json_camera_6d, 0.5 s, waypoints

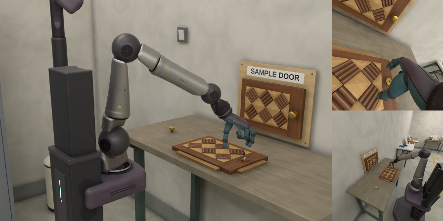R 275 129 1467, 1 97 25, 99 -5 15, 79, tips 15 -1 125, 23 92 126, 6 95 126, -10 40 66, -22 39 59. Base. Camera 1377, 0 -97 -26
{"arm": {"position": [0.275, 0.129, 1.467], "rotation": [-0.155, -0.243, 0.958, 0.988, -0.049, 0.147], "gripper": 0.079, "thumb": [0.015, -0.001, 0.125], "index": [0.023, 0.092, 0.126], "middle": [0.006, 0.095, 0.126], "ring": [-0.010, 0.040, 0.066], "little": [-0.022, 0.039, 0.059]}, "base": [0.000, 0.000, 0.000]}

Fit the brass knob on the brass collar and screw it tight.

{"arm": {"position": [0.188, 0.097, 1.590], "rotation": [-0.467, -0.220, 0.857, 0.884, -0.123, 0.450], "gripper": 0.048, "thumb": [0.015, 0.017, 0.125], "index": [0.024, 0.078, 0.126], "middle": [0.006, 0.079, 0.126], "ring": [-0.010, 0.040, 0.066], "little": [-0.021, 0.039, 0.059]}, "base": [0.000, 0.000, 0.000]}
